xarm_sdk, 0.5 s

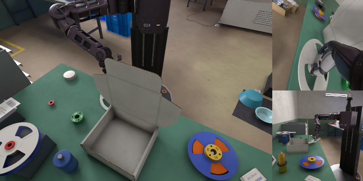R 432 -179 46, 0 0 -100, 84 54 0, 21, tips 13 16 90, 14 62 92, 5 37 58, -9 35 51, -18 34 46. Base. Camera 937 -85 617, -67 -1 -74, 0 100 -1
arm.set_servo_cartesian([432.2, -178.5, 45.9, 179.9, 0.0, 123.0])
arm.set_gripper_position(224)
arm.move_thumb(13.3, 15.6, 90.3)
arm.move_index(13.5, 62.1, 91.8)
arm.move_middle(5.2, 36.8, 57.6)
arm.move_ring(-8.7, 34.6, 51.3)
arm.move_little(-18.2, 33.8, 46.2)
base.move(0.0, 0.0, 0.0)

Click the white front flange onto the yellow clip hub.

arm.set_servo_cartesian([432.5, -178.3, 54.7, 179.9, 0.0, 123.0])
arm.set_gripper_position(63)
arm.move_thumb(13.3, 18.1, 90.0)
arm.move_index(13.5, 58.3, 90.8)
arm.move_middle(5.2, 36.8, 58.1)
arm.move_ring(-8.9, 34.7, 51.4)
arm.move_little(-17.9, 33.9, 46.1)
base.move(0.0, -0.2, 0.0)
